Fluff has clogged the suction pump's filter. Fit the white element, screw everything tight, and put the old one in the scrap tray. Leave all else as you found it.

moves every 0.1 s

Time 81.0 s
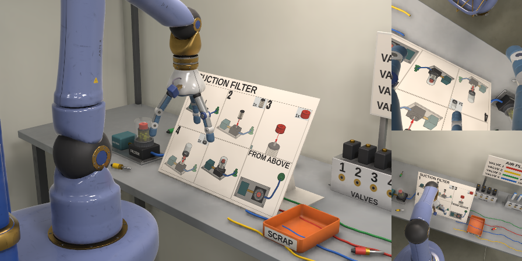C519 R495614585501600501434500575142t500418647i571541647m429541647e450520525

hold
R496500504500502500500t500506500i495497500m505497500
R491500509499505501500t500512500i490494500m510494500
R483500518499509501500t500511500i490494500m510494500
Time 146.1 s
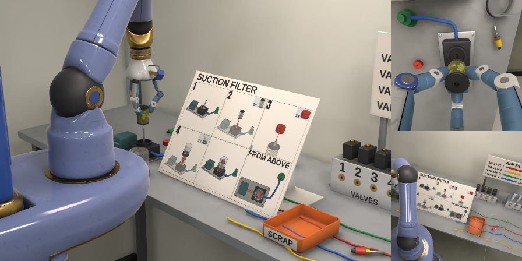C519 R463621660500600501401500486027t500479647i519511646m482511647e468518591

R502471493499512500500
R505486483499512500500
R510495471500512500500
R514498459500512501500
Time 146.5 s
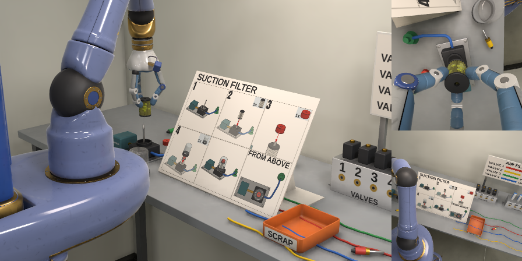C519 R466615651500600501400500504027t500479647i519511646m482511647e465511583

R518499453499513501500
R521500451499513500500
R523500452499512500500
R525499452499512500500
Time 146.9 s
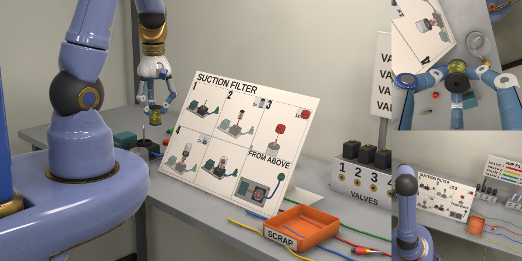C519 R475615630500600501403500523027t500479647i519511646m482511647e460504568

R527499453499512500500
R528500455499512500500i485490492m515490492
R530500456499512500500
R531499457499512500500
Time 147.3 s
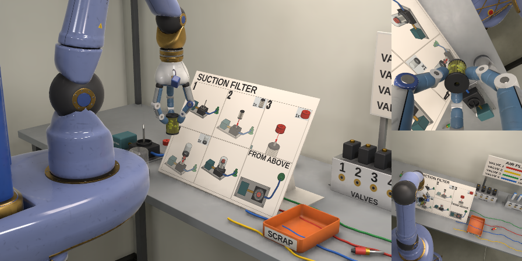C519 R488615610500600501409500541027t500479647i519511646m482511647e455500558

R532499457499512500500
R533500458499512500500
R534500459499512500500
R536500460499512500500
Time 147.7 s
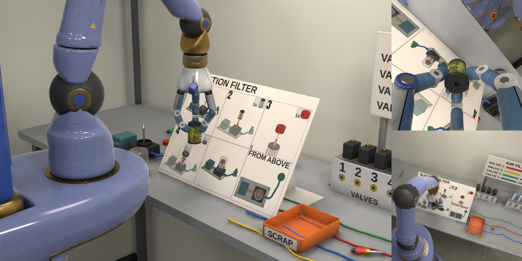C519 R502615591499600501418499557027t500479647i519511646m482511647e454499553

R536500461499512499500
R537500461499512499500
R538500462499512499500
R539500463499513500500
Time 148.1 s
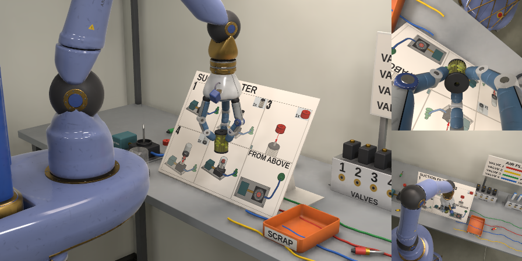C519 R518615574499600501430499571027t500479647i519511646m482511647e460500550

R540500463499513500500i485489492m514489491
R540501464499512499500
R539506465499512499500
R538515466499512499500
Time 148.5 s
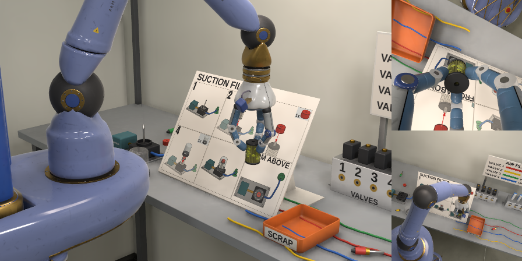C519 R535617559499600500445499583027t500479647i519511646m482510646e471504547

R537522469500512499500
R536526471500512499500
R535529471499512499500
R535530472499512499500
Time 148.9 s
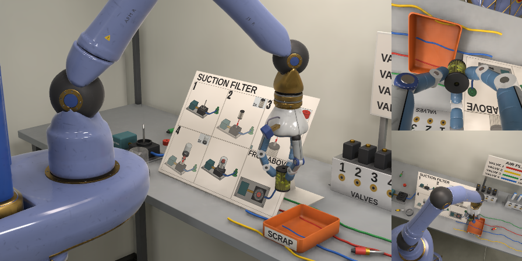C519 R550629545499600500461499592027t500479647i519511646m482510646e486513543

R530528476499511499500
R522525482500509499500
R513517490500505499500
R506507496
